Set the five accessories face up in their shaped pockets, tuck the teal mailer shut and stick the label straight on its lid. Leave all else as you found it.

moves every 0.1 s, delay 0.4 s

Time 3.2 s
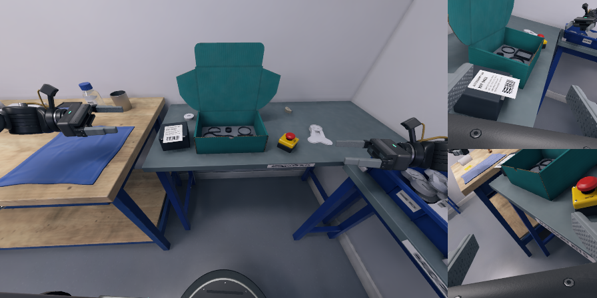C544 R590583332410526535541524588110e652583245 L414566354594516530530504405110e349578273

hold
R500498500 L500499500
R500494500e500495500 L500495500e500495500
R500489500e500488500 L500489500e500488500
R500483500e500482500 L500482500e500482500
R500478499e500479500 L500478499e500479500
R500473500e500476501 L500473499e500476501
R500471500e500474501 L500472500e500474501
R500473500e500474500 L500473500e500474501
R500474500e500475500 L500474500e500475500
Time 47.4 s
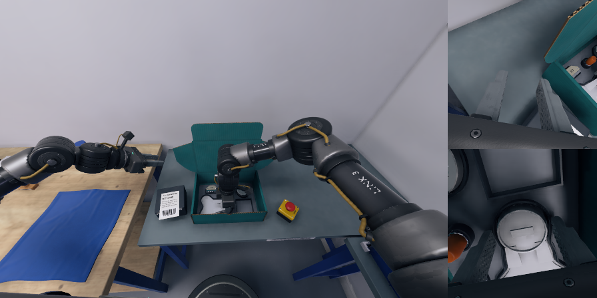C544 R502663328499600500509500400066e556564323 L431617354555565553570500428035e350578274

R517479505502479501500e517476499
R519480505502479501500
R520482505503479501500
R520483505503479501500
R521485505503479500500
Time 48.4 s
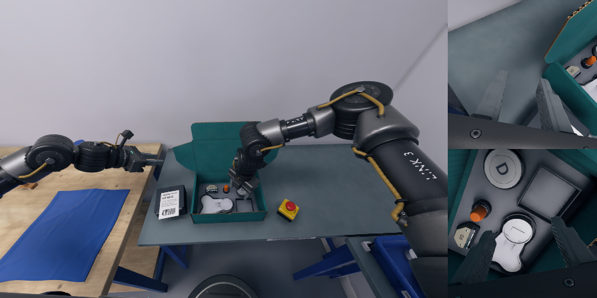C544 R515641331493600505573509432066e573542323 L431616354555565553570500428035e350578274

R526495499504479500500e527491492
R527498497504479500504e529495490
R527498497504479500500
R526500496504479500504
R526501494504479499500
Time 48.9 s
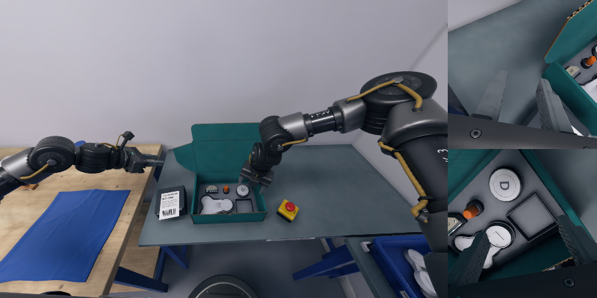C544 R527637333491599508592512463080e586537320 L431617354555565553570500428035e350578274

R526503493504480499504
R525504492504480499500
R524505492505479499504
R525506492505479499500
R525507491505479499500
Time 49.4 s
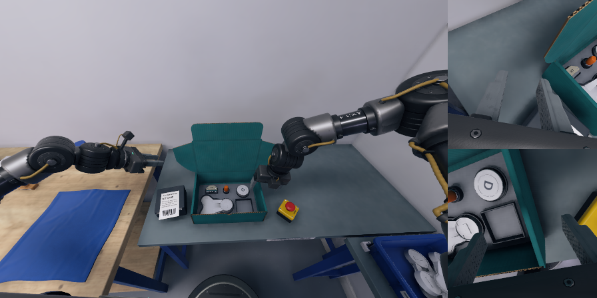C544 R540636331488599511599513499088e600535314 L431617354555565553570500428035e350578274

R524508490505479499500e530513483
R524508490505479499500e531516481
R523509490505480498500
R523509490505480498500
R522509489505479498500
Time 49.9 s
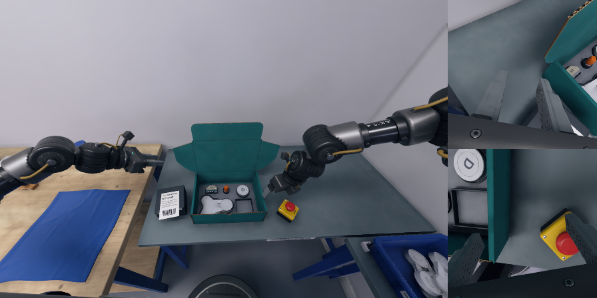C544 R552638327485598514593510534096e614537308 L431617354555565553570500428035e350578274

R521509490505480499500
R513506493504488499500e518511484
hold
R500500500500499500500
R499500501
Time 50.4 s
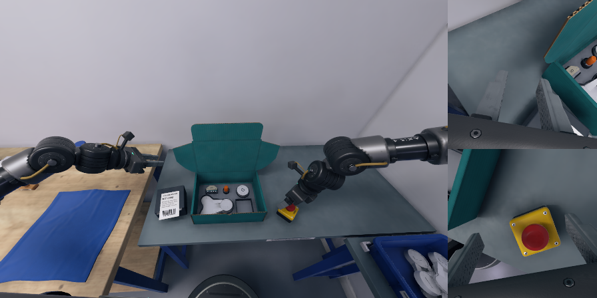C544 R564643322482597516575503566096e627544298 L431617354555565553570500428035e350578274

hold
hold
hold
R501514500
R501528500
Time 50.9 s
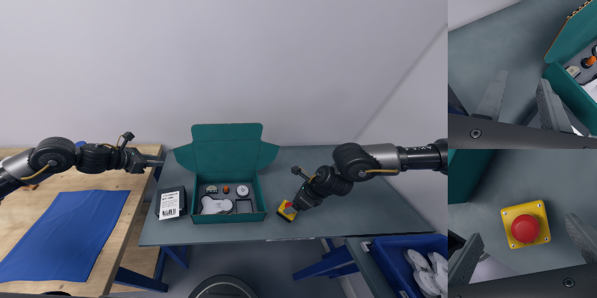C544 R567645320481597517567500574096e632547294 L431618354555565553570500428035e350578274

R501536500
R501533501
R501528500
R501521499
R500512499
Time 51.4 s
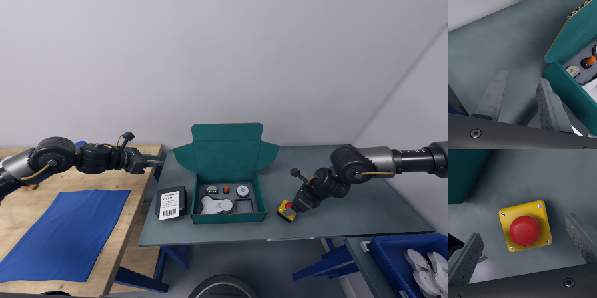C544 R567650321481597517568500574096e632551295 L431618354555565553570500428035e350578274

R500504500
hold
hold
hold
R500500500500500500460
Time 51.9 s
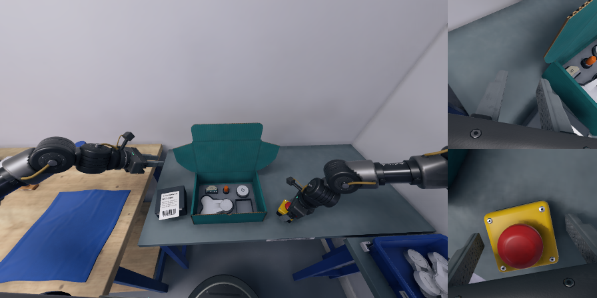C544 R568662321481597517568500574096e631560295 L431618354555565553570500428035e350578274

R500500500500500500460
R500500500500500500460
R500500499500500500461
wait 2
R500497500
R498482503500495500500
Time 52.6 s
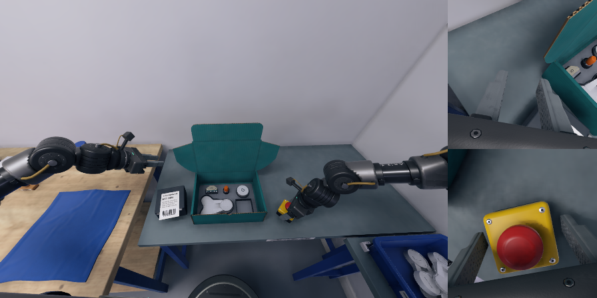C544 R568663321481597517568500574079e631560295 L431618354555565553570500428035e350578274

R495464506500489500500e499471503
R489450513500485500500e494461506
R483446519500483500500e487458510
R476448525500481500500
R471453528500481500500
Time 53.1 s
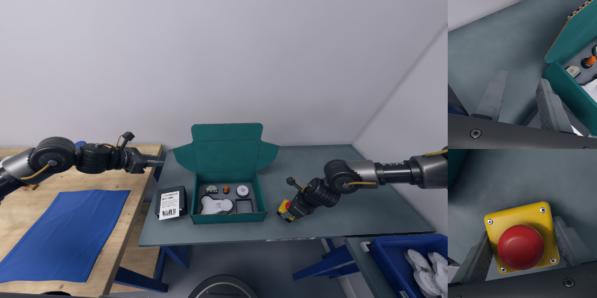C544 R567661321481597517566500575066e631559295 L431618354555565553570500428035e350578274

R460462523500481500500
R450472515500482500500
R442487503500482500500
R439500493501482500500e449498529
R443514486501482500500e452507526
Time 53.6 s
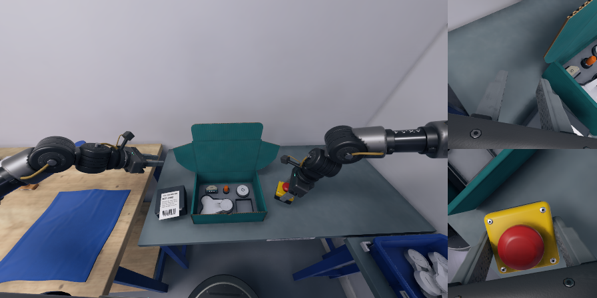C544 R559636330476597511542500591066e625540300 L431617354555565553570500428035e350578274

R449524483500482500500e453516524
R463537483500486501500e465528518
R478546485500490501500
R491546490
R497537495
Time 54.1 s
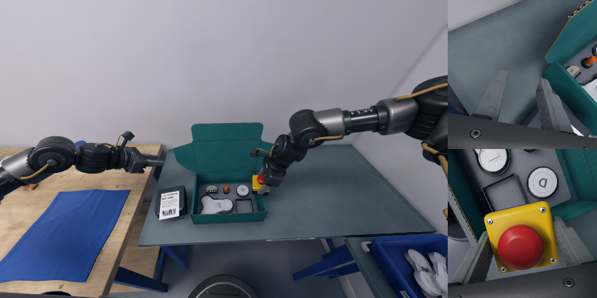C544 R532631332475597503512500599066e602536314 L431617354555565553570500428035e350578274

R500521498
R501508499
R500500500
hold
hold
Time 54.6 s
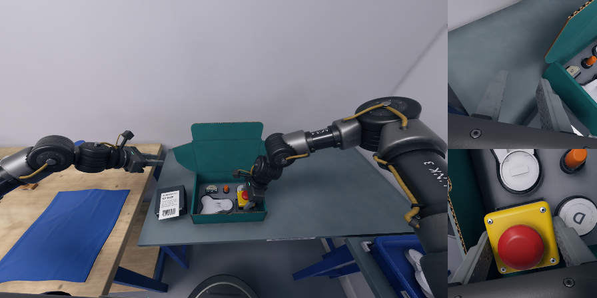C544 R520650326474597499497500600066e590551320 L431617354555565553570500428035e350578274

hold
hold
R500498500
hold
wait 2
R500505500
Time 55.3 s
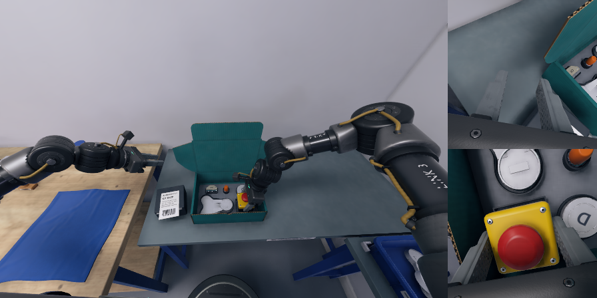C544 R520653326474597499497500600066e590553320 L431617354555565553570500428035e350578274

R500509499
R500512499
R500511500
R500512500
R500511499
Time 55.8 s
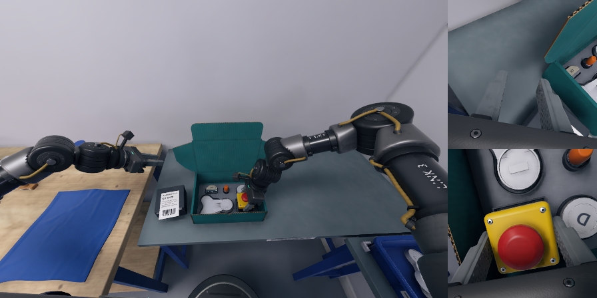C544 R520654326474597499497500600066e590553320 L431617354555565553570500428035e350578274

R501507499
hold
hold
R500499500
hold
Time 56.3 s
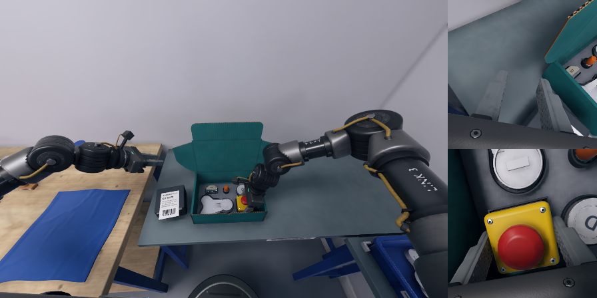C544 R520659325474597499497500600066e590558320 L431617354555565553570500428035e350578274

R500500500500500500510
R500500500
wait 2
R499490500500503502500
R499473500500507505500
R504460504500511509500e532479490
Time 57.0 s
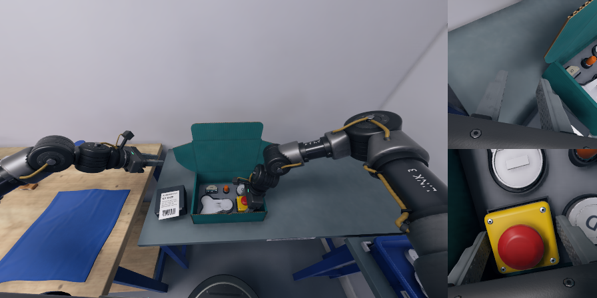C544 R521660326474597499497500600076e590558320 L431617354555565553570500428035e350578274

R514458510500514512500e546479482
R527461518501515513494
R539468525502516513500
R545473530503516513481
R546475531503516513500
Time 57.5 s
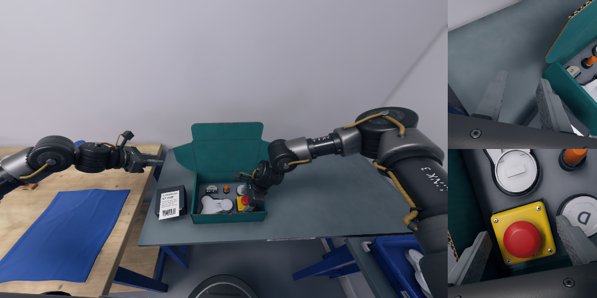C544 R521651326469595502505500600076e596554318 L432617354555565553570500428035e350578274

R546475530504515513484
R546474530505515513500
R546474530506515512491e536500460
R547474531506516512500
R547474532507516511500
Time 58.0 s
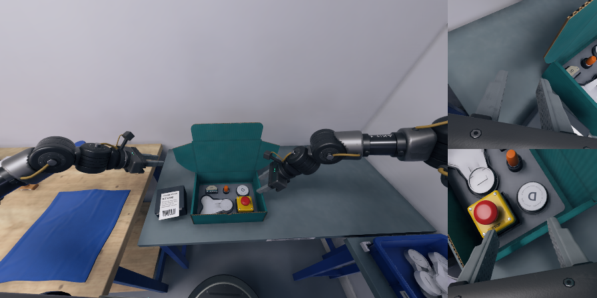C544 R538636338451586516532500595057e623551302 L431617354555565553570500428035e349578274

R548474531507516511500
R538479525506512509500
R521489513503507505500
hold
hold
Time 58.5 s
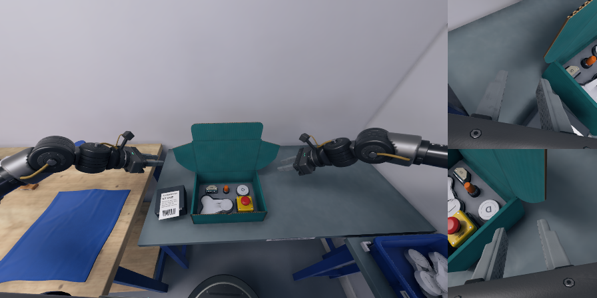C544 R562623353442572538555500583036e641551282 L431617354555565553570500428035e350578274

hold
hold
hold
R500500499
R499501499
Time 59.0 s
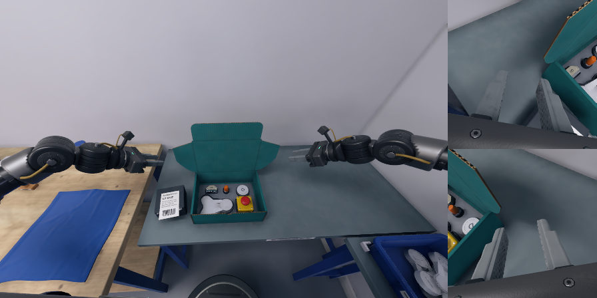C544 R572617359441565549565501576036e646552275 L431617354555565553570500428035e350578274

hold
hold
hold
hold
B496500500
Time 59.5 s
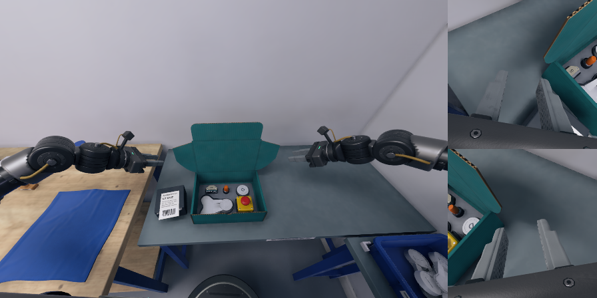C544 R572617359441565549564501576036e646552275 L431617354555565553570500428035e349578274

B486500500
B471500500
R500497496 B457500500
B447500500
B441500500
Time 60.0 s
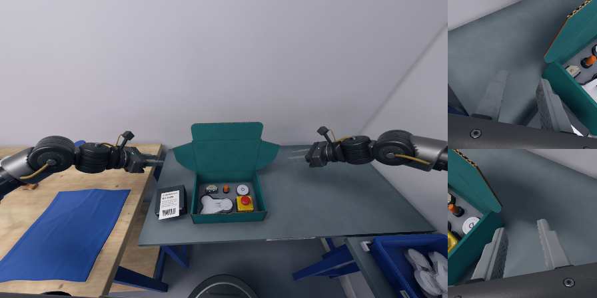C544 R572618359441565549564501576036e646552275 L431617354555565553570500428035e350578274

B439500500
B441500500
B448500500
B459500500
B473500500
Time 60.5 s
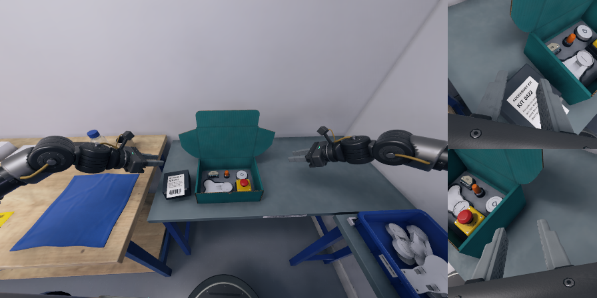C544 R572617359441565549564501576036e646553279 L431617354555565553570500428035e350578278

B488500500
hold
hold
hold
hold
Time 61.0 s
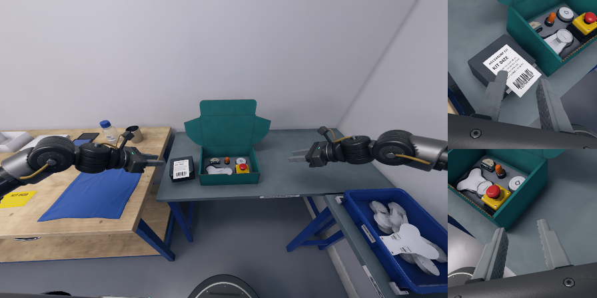C543 R572617360441564549565500576036e646553278 L431616355555564554570501428035e350578277

hold
hold
hold
hold
hold
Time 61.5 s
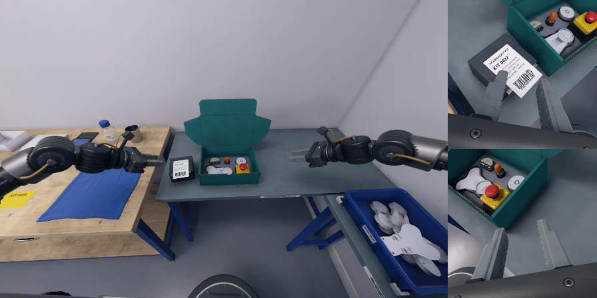C544 R572617359441565549564501576036e646553276 L431617354555565553570500428035e350578275

hold
R497499518 L504499518
R494500538 L508500539
R492501552 L512501553
R492503554500500500500 L512502555
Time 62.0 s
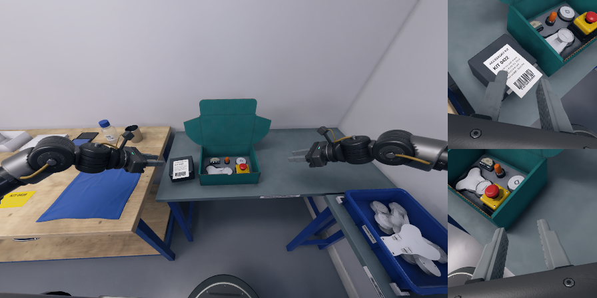C544 R572617359441565549564501576036e646553275 L431617354555565553570500428035e350578274

R492500551 L511500552
R493498548 L511498549501500500500
R493498547 L511498548
R493499550 L511499551
R492500551501500499500 L510501553
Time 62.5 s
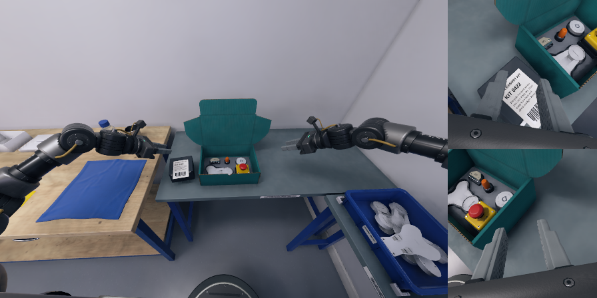C544 R569618378441565548564501577036e637553287 L436617373555565553569500428035e359582287

R493500548 L510501549
R495500530 L506500531
R498499511501501500500
L499498499
hold
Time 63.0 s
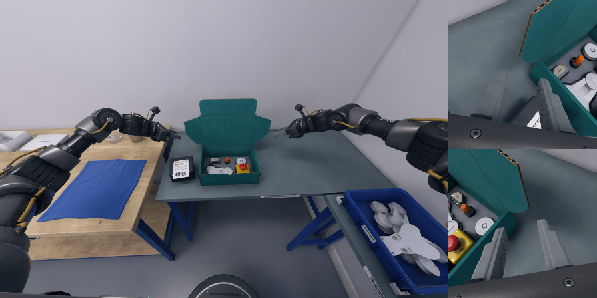C544 R565617403441565548564501577036e619555305 L442617399555564553569500428035e375581305

hold
R491502503 L512502504
R481502505 L523502506
R474500505 L530501507500500499500
R475499504 L527499507
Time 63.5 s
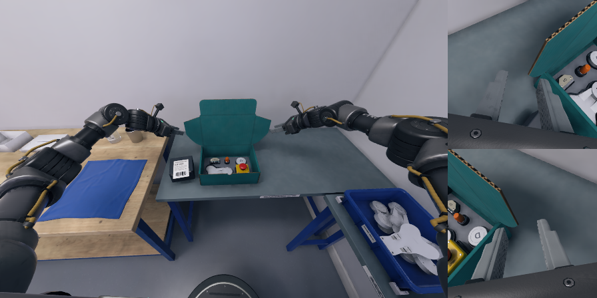C544 R564617409441564549564500577036e611556311 L443617404555564553569500428035e381579312

R478499503 L522499505
R483500502500502500486 L517499503500498500487
R492500496500508500500 L509501496500492501500
R498500488500515500478e521494490 L503501488500485501479
R499499480500520500500e526494486 L503500480500481500500
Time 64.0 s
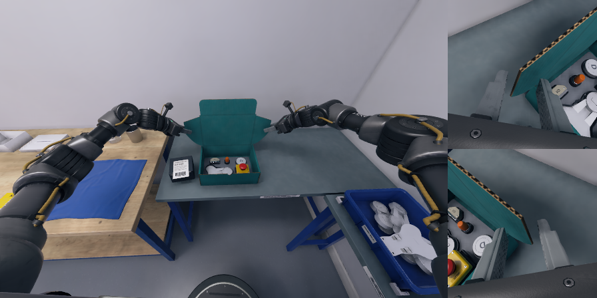C544 R555617410441564549564500577036e607557313 L454617407556564553569500428035e387580315

R499500478500522500482e522498487 L504500478500478500490e494509493
R495500477500523499500 L508500478500477500492e502515496
R496500480501524499500 L509500480500476500493
R491500481500525499500 L512500482500476501493
R486499484500524499500 L516500485501476501495
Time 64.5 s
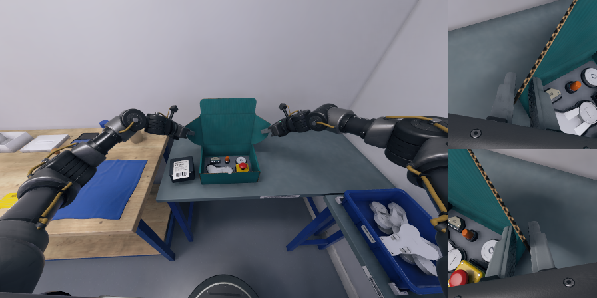C544 R550618406452564559578501563012e611556311 L458618402544564563582500443014e388584314

R485499489500523499500 L515500491501476501500
R487500494500522500500 L513500496500477501500
R489500498500518500500 L510500500500481501500
R492500499500513500500 L508500500500485501500
R493500499501510500500 L509500499500489500500e527484514
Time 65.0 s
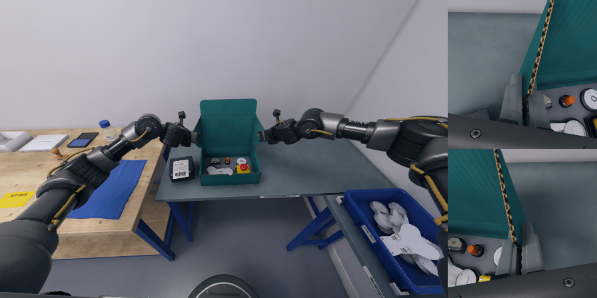C544 R543618396477564573595500530002e611556311 L466618393519564574597499475003e395589315

R494499499501509500500 L507500499500490500500e518458519
R495499499500506500500 L503500500500493500500e508456516
R497499500500502500500
hold
hold
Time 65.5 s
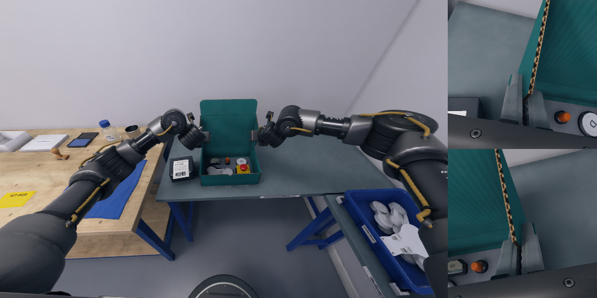C544 R540617395498564577600500503002e599555317 L471617392498564577600500503003e413588322

R498499500500500500507 L500500499500500500509
hold
R499499499
hold
R500499499501500500500 L500500499500501500509
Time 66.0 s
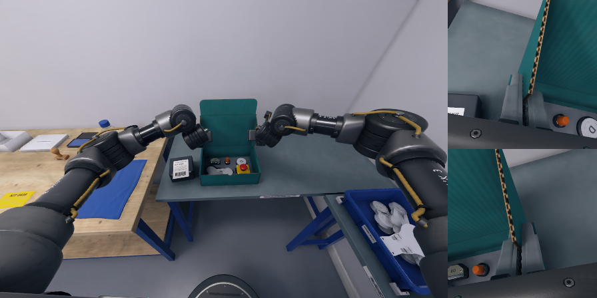C544 R539617395501564577600500499002e595556318 L471617392495564577600500507003e415577326

R501501496503500500500 L504501496500505500500e492496499
R503503493506500500500 L508503491500510500506e483493498
R503507488509499500500 L508506485500515500500e473496494
R503510484512499500500e516512494 L506508481499518500506
R501513482513499501500e514510494 L504511479499519500500
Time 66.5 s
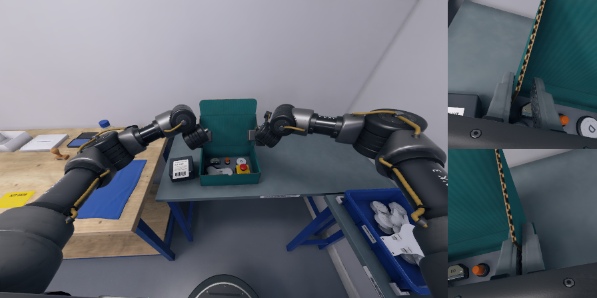C544 R539617395501564577600500499002e595556318 L471617392495564577600500506021e415577326

R500515483513500501500 L503512480500519500505
R499518484512499501507 L503514481500518499500
R500519485512499500500 L503514482500518499500
R501514490508499500500e490495504 L502510488500513499500
Re505515497
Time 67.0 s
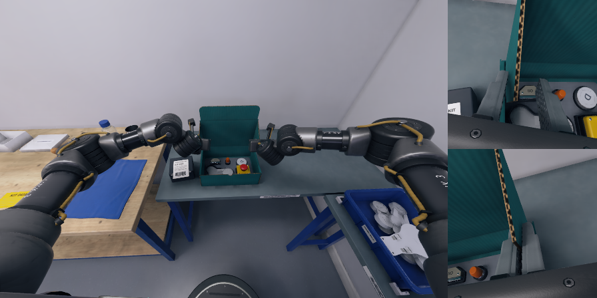C544 R540621389499548588600501501003e601560316 L474621385515564575598501480039e402576323

R501504499e520532489
Re519534488 L502500500
Re516535488
R500502500e514536486
Re512539484
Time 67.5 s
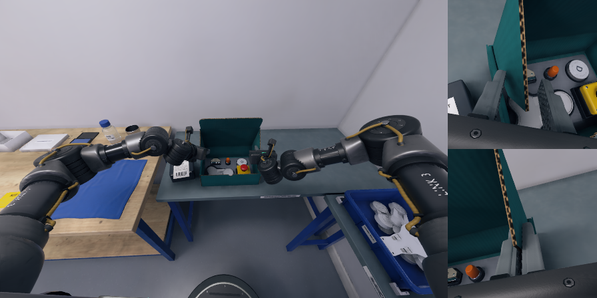C544 R540626384499534594600501501003e600559317 L475626379530564571592500461039e391581316

Re510540483
Re507540483
Re505540481
Re502541480
Re499542479
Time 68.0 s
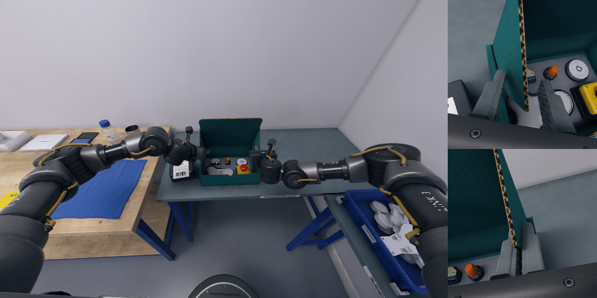C544 R540626384499534594600500501003e607576310 L475626379530564570592500461039e390581316

Re496542478 L501500500500500500503
R500506498502500500500e493531485 L501504497500504500500
R500512494507499500500e490518494 L502509491500510500500
R500517492510499500500e489511499 L501513488501514500500
R500516493509500500500e488512499 L501513488501514500500
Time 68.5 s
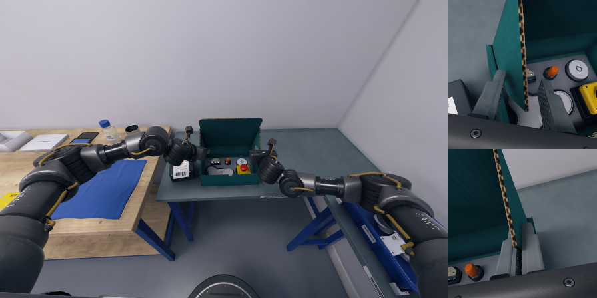C544 R540626384499534594600500501003e609594302 L475626379530564570592500461039e390581316

R500512495506500500500e491510498 L501509492500510500500
R500508498
hold
hold
hold
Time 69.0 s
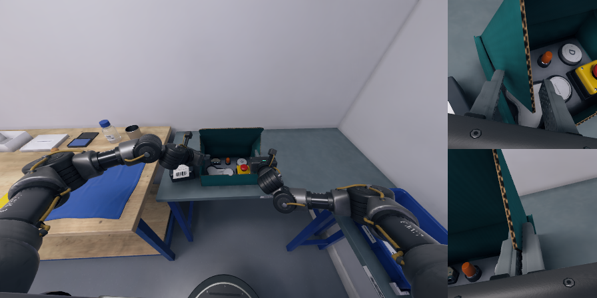C544 R540631381498522598600501502003e605604298 L475630374541564565584500446042e385583312

L492495488497495495504
L484489475494489491508
L476482469493485488500
L474476474492485488508
L474470485492485488500
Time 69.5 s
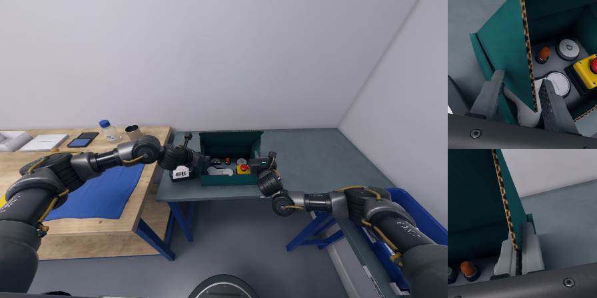C544 R540632380498520598600501502003e603606298 L475631374543564564583500444042e384583311

L477465496492485488504
L481462508492484488500
L484461516491484488500
L490460520491484487500e503466510
L496459520492484487500
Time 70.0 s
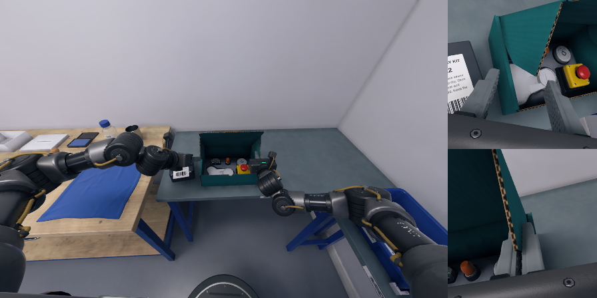C544 R540632381498520598600501502003e603606298 L464620362540564566591476467058e374578306

L505459519493484487500
L513460518493484488500
L521463515493484488500e530468522
L526466513493484488500e532462520
Re499498500 L531471512493485487500e533457518
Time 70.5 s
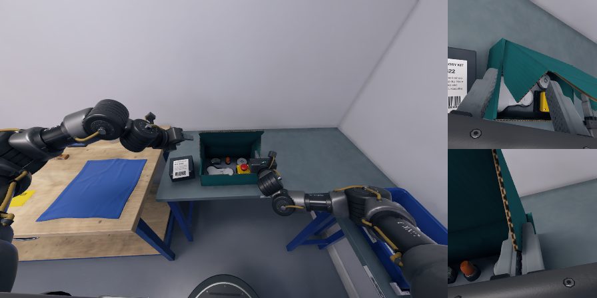C544 R540631380498520598600501502003e603605298 L459600369537565567589454496058e373563309

L534476511493485487500e535457515
L538481510494484487500e541461515
L541489508494484487500e545468514
L544493508494484487500e547475513
L544498507494484487500e548485512
